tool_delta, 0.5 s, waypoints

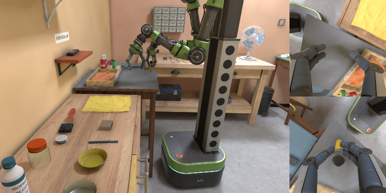R 59 384 1639, 0 100 0, 70 0 -72, 12, tips 0 -15 145, 12 14 147, -12 15 146. L -52 306 1246, 0 100 0, -94 0 -33, 59, tips 0 39 145, 12 -38 146, -12 -38 146. Base. Camera 1280, 1 38 93, 100 -2 0

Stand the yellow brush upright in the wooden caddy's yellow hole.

R500499499500500500488t500512494i500491496m500491496 L500500500500500500501t500501500i500500500m500500500 B500500500
